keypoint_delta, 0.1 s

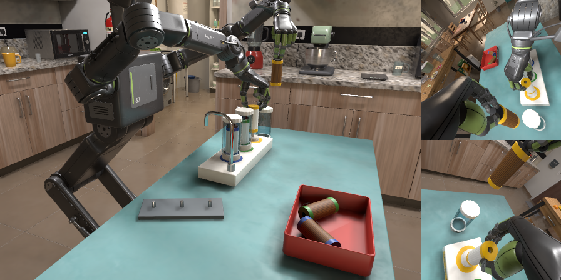R 149 271 1055, -1 100 0, 95 1 31, 31, tips 16 23 124, 24 68 126, 6 70 125, -10 43 56, -22 42 51. L 242 107 1159, -1 100 -1, -2 1 100, 6, tips 15 -33 124, 24 -54 126, 6 -54 125, -10 -43 56, -22 -42 51. Base. Camera 432, 0 35 94, 100 -1 0

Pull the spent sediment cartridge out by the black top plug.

R501500501513500504485500495t501513497i499492498m501494498r500500500l500500500 L500500500500500494500500506t501488496i498509496m500505497r500501500l500500500 B500500500
